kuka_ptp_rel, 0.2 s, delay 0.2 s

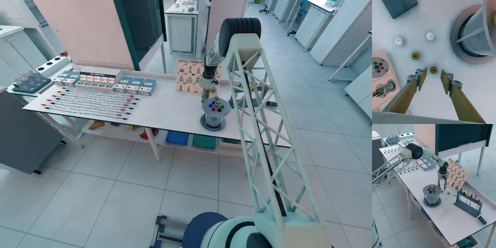R joints -13 67 65 0 48 124, 1000 221 60, 0 0 -100, -93 36 0, 50. Torso joints 242. Base. Camera 55 224 866, 62 11 -78, 18 -98 0

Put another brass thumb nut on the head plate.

PTP_REL {A1 0.00, A2 0.16, A3 -0.02, A4 0.00, A5 -0.15, A6 0.00}
